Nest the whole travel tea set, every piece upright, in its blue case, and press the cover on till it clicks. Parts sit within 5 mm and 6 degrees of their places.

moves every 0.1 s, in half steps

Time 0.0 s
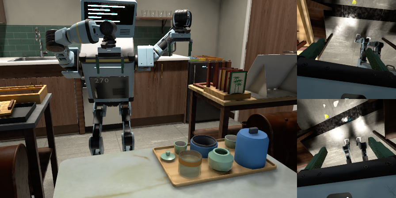C516 R452544537499600500401499490110e379504557 L547527587500600500401500489110e558486662

hold
B503501497
B510504491
B521509481
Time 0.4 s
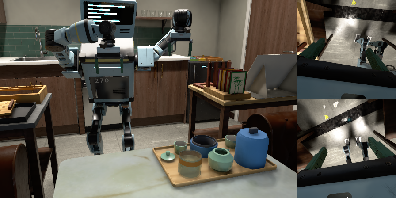C516 R451543535500600499400500491110e379504556 L547526583500600500400500491110e559486659

B532513471
B541516463
B549519457
B555521451
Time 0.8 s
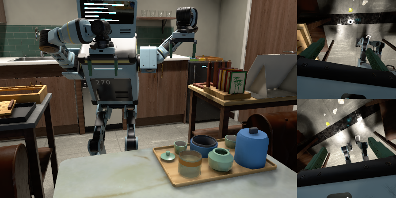C516 R446544515499600499400499503110e377504546 L546527552500600500400500502110e566486630

B560522446
B562522444
B563523444
B561522445
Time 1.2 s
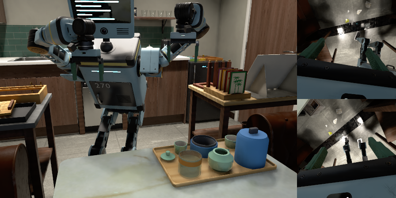C516 R433544488499600500402499520110e370504531 L538527507500600501402500519110e571486582

B558521448
B554520451
B547518457
B538515465
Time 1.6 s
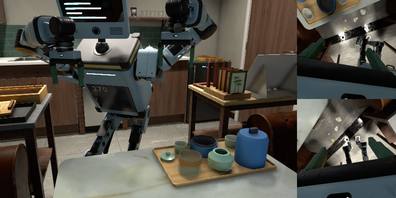C516 R419544468499600500406499533110e362504518 L526527472500600501405500532110e569486540

B529511474
B519507483
B509504492
hold
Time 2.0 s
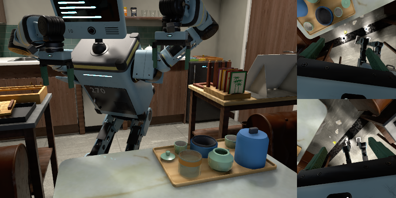C516 R414544462499600500407499537110e359504514 L521527462500600501407500537110e566486523

hold
hold
hold
hold
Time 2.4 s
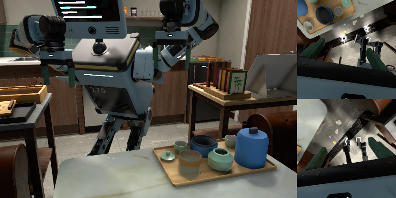C516 R415544463499600500407499537110e359504514 L521527462500600500407500536110e566486524

hold
hold
L503516485500498500480
L506534467
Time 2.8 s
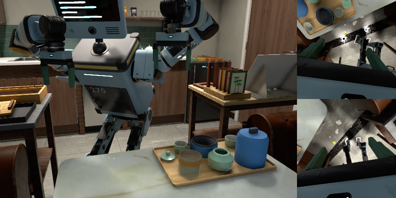C516 R414544463499600500407499537110e359504514 L522529460500600500407500536110e566487523

L510552446500496500500
L514564432500494500500
L516572425500492500500
L515574423498490501500
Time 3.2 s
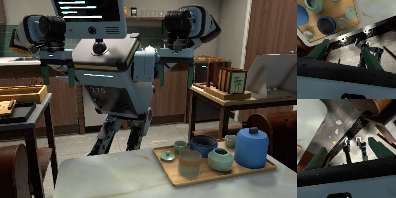C516 R415544463499600500407499537110e359504514 L525543446500600501405500531090e566490513

L515574423497490500500
L514572425497490500500
L514572425497490500500
L514572425500490500500e475516440
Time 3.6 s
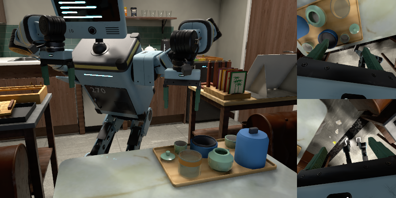C516 R415544463499600500407499537110e359504514 L528559430500600501403500524090e563494500

L515572423500490500500e470518437
L514574422497490500500e468524438
L512574426497492500500
L511572434498494501500
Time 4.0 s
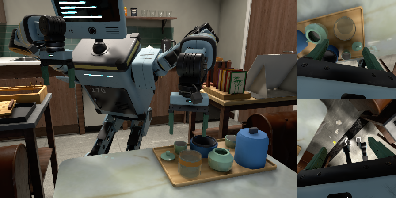C516 R415544463499600500407499537110e359504514 L531575414500600501402500518090e556499486

L508560452498494501500
L503546472
L500522487
hold
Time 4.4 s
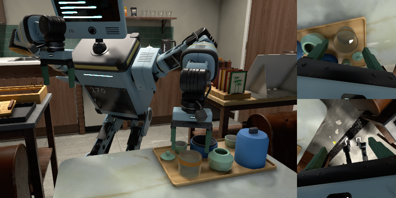C516 R415544463499600500407499537110e359504514 L532583409500600500401500516090e553505480

hold
hold
L501512502
L504524502
L503530500
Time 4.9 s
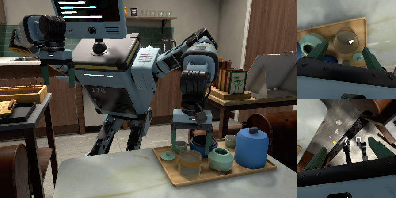C516 R414544463499600500407499537110e359504514 L533585409500600500401500516090e553505479

L502530499
L500526500
L500520500
hold
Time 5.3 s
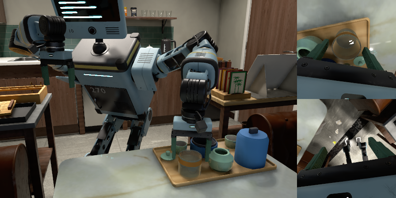C516 R415544463499600500407499537110e359504514 L533591409500600500401500516090e553508478

hold
L500500500500500500475
hold
hold
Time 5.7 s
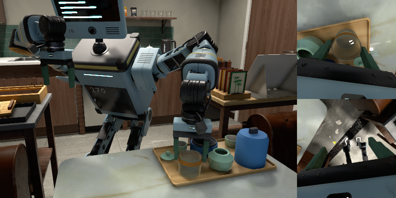C516 R415544463499600500407499537110e359504514 L533592409500600500401500516072e553508478

hold
hold
hold
L500478500
L501456504
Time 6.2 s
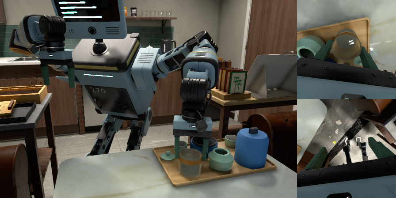C516 R415544463499600500407499537110e359504514 L533589409500600500401500516071e553507478

L507432515e511472527
L517420530e521466542
L532432552e542474561
L545458572e559492573
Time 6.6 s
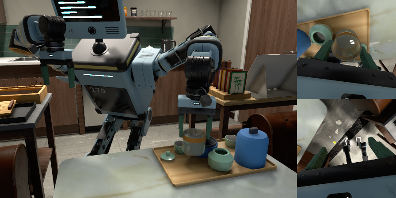C516 R414544463499600500407499537110e359504514 L538574418500600500401500516071e559501487

L550484581e564504579
L550500583e553500581
L548510585e543496581
L547512580e533492579
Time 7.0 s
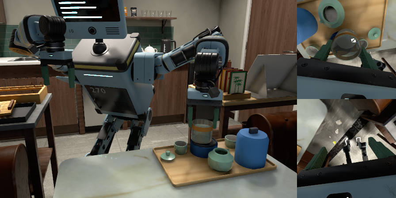C516 R414544463499600500407499537110e359504514 L548574435499600500401499516071e571502505

L539516564e522492562
L525516544
L513512523
hold
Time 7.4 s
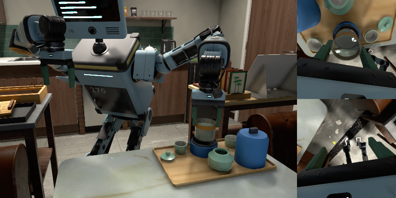C516 R415544463499600500407499537110e359504514 L553577443500600500401500516071e574500515

hold
hold
L497504500
L496510501
L497524500
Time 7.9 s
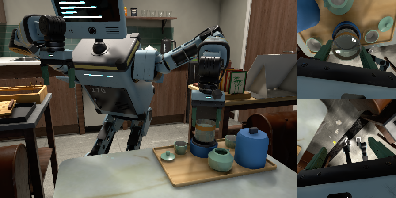C516 R415544463499600500407499537110e359504514 L552578443500600500401500516071e574501514

L499536498
L500544500
L500544500499498498500
L500534500
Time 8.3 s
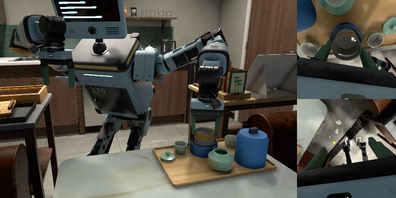C516 R415544463499600500407499537110e359504514 L552587443500600500401500515071e575504512

L500522500500500500513
L500510500
hold
hold
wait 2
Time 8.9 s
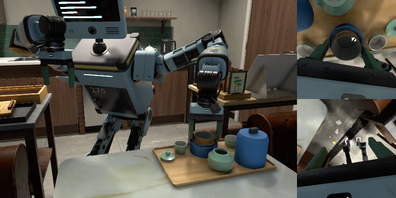C516 R415544463499600500407499537110e359504514 L552590443500600500401500515084e575505511

L503478500
L508456504
L529448510
L554458518500500500460
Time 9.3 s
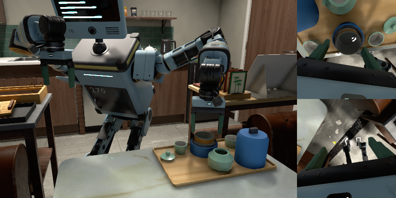C516 R414544463499600500407499537110e359504514 L555583444500600500401500515084e575502515

L576490524500500500460
L587526528500500500460
L592544528500500500460
L587546528500500500471
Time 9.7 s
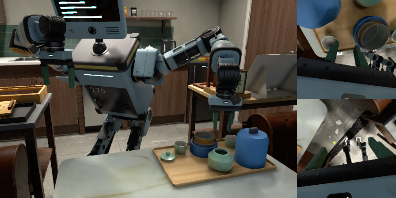C516 R415544463499600500407499537110e359504514 L572585450500600500401500515033e577502522

L567538523
L545526515
L523514507
hold
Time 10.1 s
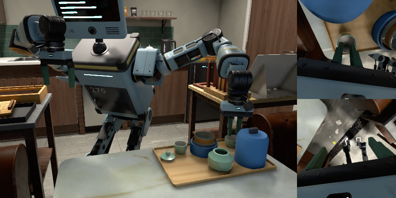C516 R415544463499600500407499537110e359504514 L583592454500600500401500515018e578505524

hold
hold
L498516501
L498532501
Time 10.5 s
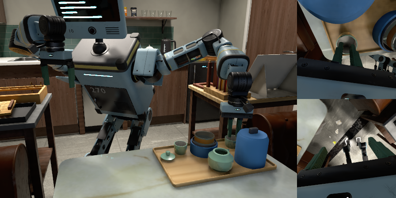C516 R414544463499600500407499537110e359504514 L583594454500600500401500515018e578505524

L500534500
L500526500500500500514
L500514500
hold
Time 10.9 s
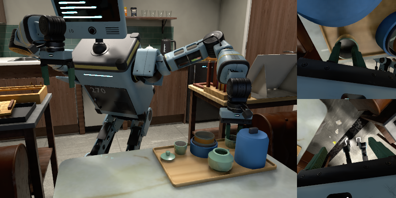C516 R415544463499600500407499537110e359504514 L583598454500600500401500515030e579507522

hold
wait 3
L497474500
L493448498
L478424495e486466511
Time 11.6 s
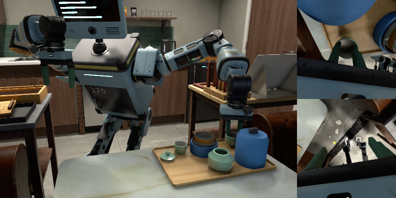C516 R415544463499600500407499537110e359504514 L583593453500600500401500515030e578505524

L457416488
L431428479
L412450471
L402472468
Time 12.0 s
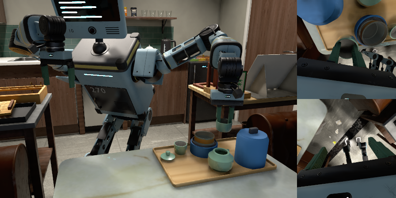C516 R414544463499600500407499537110e359504514 L569578449500600500401500515030e575499523

L402486468
L424504476500500500500
L452514485
L478514492
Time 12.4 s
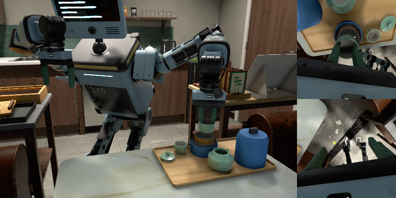C516 R414544463499600500407499537110e359504514 L553578444501600500401501515030e573500515

hold
L500500500
hold
hold
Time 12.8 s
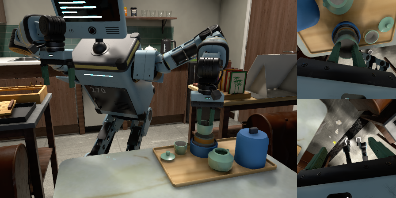C516 R415544463499600500407499537110e359504514 L552579444500600500401500515030e573500514

L502522499
L502546499
L501566502
L500570500
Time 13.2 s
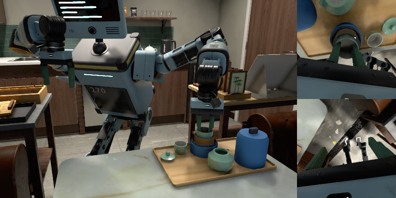C516 R415544463499600500407499537110e359504514 L552585443500600500401500515030e574503512

L500556500
L500534500
L500516500
hold
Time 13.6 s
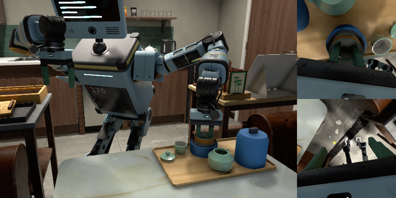C516 R415544463499600500407499537110e359504514 L552596444500600500401500515030e575507509

hold
L500502500500500500490
L500502500500500500490
L500500500500500500490
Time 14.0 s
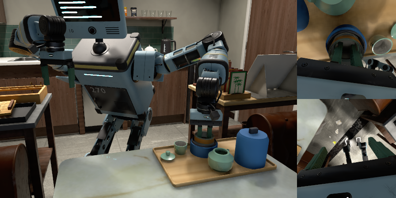C516 R415544463499600500407499537110e359504514 L552596444500600500401500515020e575507509

hold
hold
hold
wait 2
L500482500
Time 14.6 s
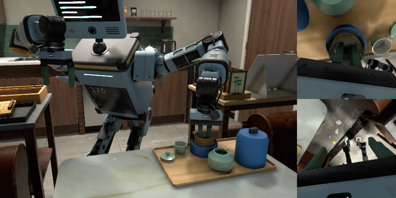C516 R415544463499600500407499537110e359504514 L552596444500600500401500515016e575507509

L500462500500500500503e492476509
L500438500
L496428501
L479442499
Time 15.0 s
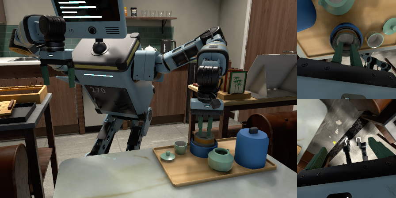C516 R415544463499600500407499537110e359504514 L552584444500600500401500515019e574501513

L461468496500500500490
L438498493
L421520492
L422534493
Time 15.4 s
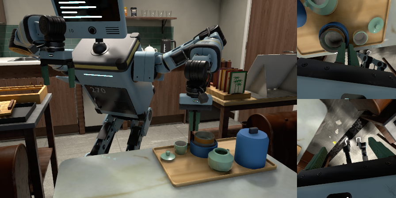C516 R415544463499600500407499537110e359504514 L539582442500600500401500515008e572501508

L435540493
L459542494e487512464
L483538498
L496522501
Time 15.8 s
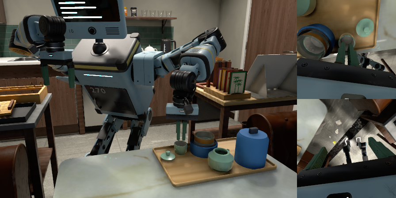C516 R414544463499600500407499537110e359504514 L530590441501600500401501515008e569504500

L500506500
hold
hold
L500518500
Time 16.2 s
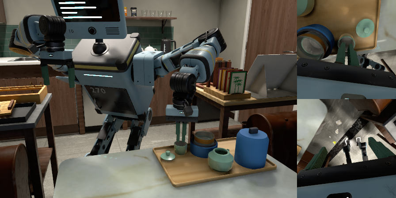C516 R415544463499600500407499537110e359504514 L530591441500600500401500515008e569504500

L500534500
L502536499
L502528499500500500513
L500514500
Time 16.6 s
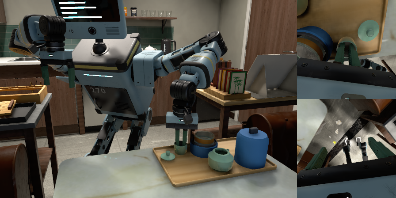C516 R415544463499600500407499537110e359504514 L530598441500600500401500515017e570507498

hold
hold
hold
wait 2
L500478500
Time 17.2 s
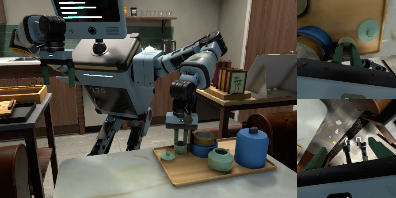C516 R415544463499600500407499537110e359504514 L530598441500600500401500515018e570507497

L500454500
L506430501
L517416502e499464534
L539418504e505468545
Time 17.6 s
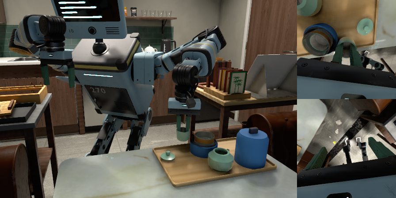C516 R415544463499600500407499537110e359504514 L533582441500600499401500515018e570502503

L560434508e512482550
L579464508e516496546
L584490509e516502539
L566512506
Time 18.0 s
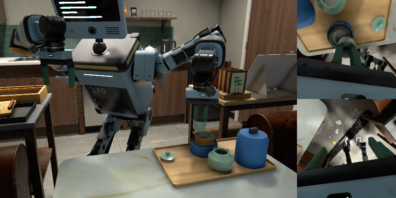C516 R415544463499600500407499537110e359504514 L549576443500600500401500515018e573500513

L538520503
L516516500
hold
L500500500
hold
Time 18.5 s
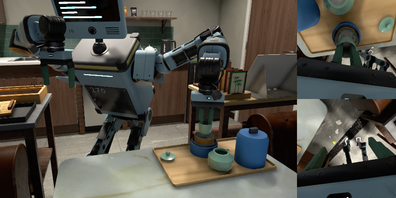C516 R415544463499600500407499537110e359504514 L552579443500600500401500515018e574501514

L500504500
L500522500
L500542500
L500560500
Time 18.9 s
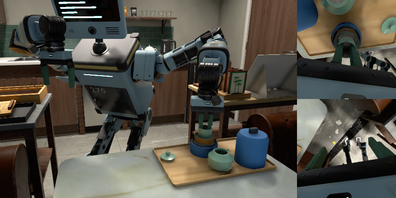C516 R415544463499600500407499537110e359504514 L552585443500600500401500515018e574503513

L500566500
L500554500
L500534500
L500516500
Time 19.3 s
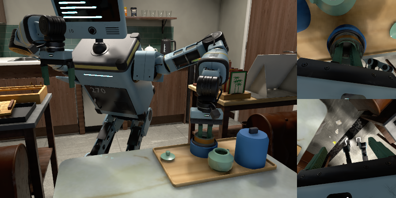C516 R415544463499600500407499537110e359504514 L552595443500600500401500515018e576507510

hold
hold
L500502500500500500491
hold
hold
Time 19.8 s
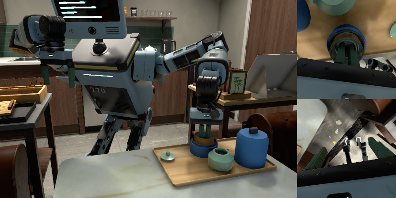C516 R415544463499600500407499537110e359504514 L552595444500600500401501515009e576507510

hold
hold
hold
L500482500
L500460500
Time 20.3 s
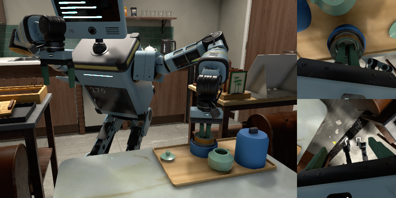C516 R415544463499600500407499537110e359504514 L552592443500600499401500515009e576507510

L500436500
L500428497
L505442481
L509468460501502502540e494506474
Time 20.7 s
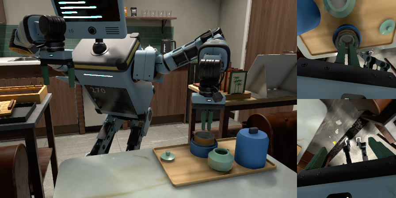C516 R414544463499600500407499537110e359504514 L553580441500600499401500515009e574503513

L515500436501500502540
L518520421500500500540
L520526422500500500540
L519524428500500500540
